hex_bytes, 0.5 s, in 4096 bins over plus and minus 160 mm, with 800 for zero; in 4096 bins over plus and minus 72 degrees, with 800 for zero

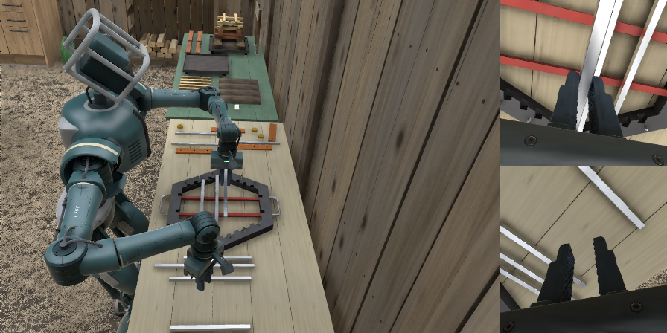R -59 895 687, 0 100 1, -52 0 -86, 22. L -24 907 1141, 0 100 0, -100 0 -5, 12. Base. Camera 1037, 4 59 81, 100 -7 0

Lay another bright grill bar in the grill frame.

800800800800800800CD87FD7FDBE2809810801FFF800800800
